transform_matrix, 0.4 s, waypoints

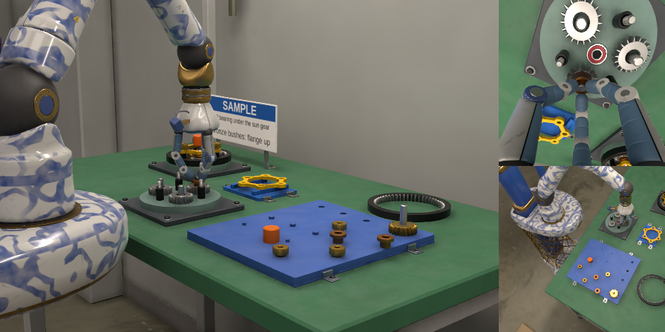R 492 152 888, 0 -1 -100, 5 100 -1, 12, tips 0 -14 147, 12 7 146, -12 7 146. Base. Camera -350 -1003 1223, 63 74 -22, 76 -65 0
matrix: -0.999 0.047 -0.003 0.492 0.047 0.999 -0.009 0.152 0.003 -0.009 -1.000 0.888; gripper: 0.012; thumb: 0.000 -0.014 0.147; index: 0.012 0.007 0.146; middle: -0.012 0.007 0.146
base: 0.000 0.000 0.000

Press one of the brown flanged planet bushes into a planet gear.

matrix: -0.999 0.047 -0.005 0.491 0.047 0.999 -0.010 0.152 0.005 -0.011 -1.000 0.878; gripper: 0.013; index: 0.012 0.008 0.146; middle: -0.013 0.007 0.147
